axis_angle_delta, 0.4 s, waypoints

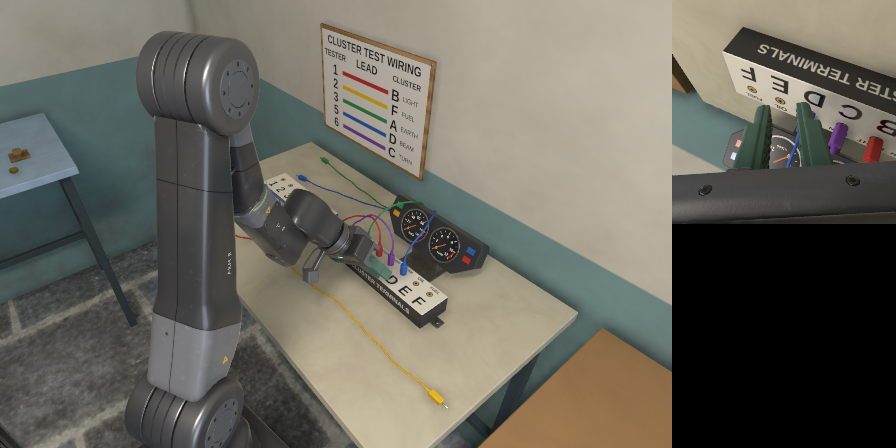R 509 11 103, 50 -44 -75, 7 88 -47, 19. Base. Camera -34 -382 761, 57 54 -62, 68 -74 -2

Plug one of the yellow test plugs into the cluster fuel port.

position: -3.8 -6.6 -0.5; rotation: -0.40 0.75 0.52 35.2
base: 0.0 0.0 0.0
